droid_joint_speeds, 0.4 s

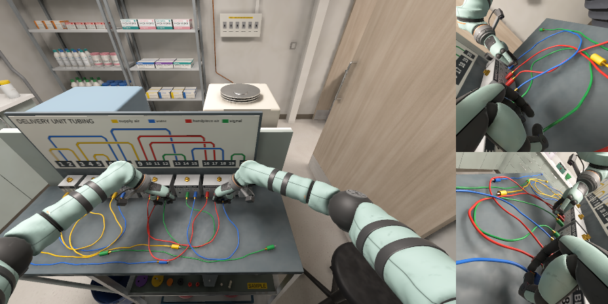R joints 61 23 -68 66 107 -58 -31, 486 22 48, 0 0 -100, 4 100 0, 0, tips 15 31 90, 16 45 91, 6 37 53. L joints 37 50 -39 79 116 -79 -42, 475 248 60, -1 0 -100, -15 99 0, 6, tips 15 -26 91, 15 -53 92, 6 -36 62. Torso joints 360. Base. Head 0 38. Camera 95 2 641, 77 0 -64, 0 -100 0

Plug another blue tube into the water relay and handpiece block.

[0.00, -0.01, 0.01, -0.03, 0.01, -0.01, -0.03, 1.00, 0.000, 0.000, 0.000, 0.000, 0.000, 0.000, 0.000, 0.000, 0.000, 0.00, 0.00, 0.00, 0.00, 0.00, 0.00, 0.00, 0.92, 0.000, 0.000, 0.000, 0.000, 0.000, 0.000, 0.000, 0.000, 0.000, 0.000, 0.000, 0.000, 0.000, 0.00, 0.00]
